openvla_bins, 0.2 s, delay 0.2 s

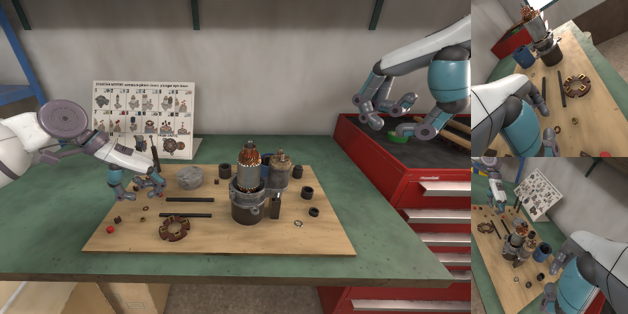R 248 -40 336, 0 85 52, -52 -44 73, 7, tips 24 39 134, 26 78 136, 9 54 93. L -252 111 565, 1 87 49, -97 13 -21, 12, tips 24 -35 133, 26 -81 135, 9 -54 93. Base. Camera 437, 0 -86 -52

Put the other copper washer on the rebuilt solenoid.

128 128 128 128 128 128 14 128 128 128 128 128 128 128 128 128 128 141 136 128 128 128 27 128 128 128 128 128 128 128 128 128 128 128 128
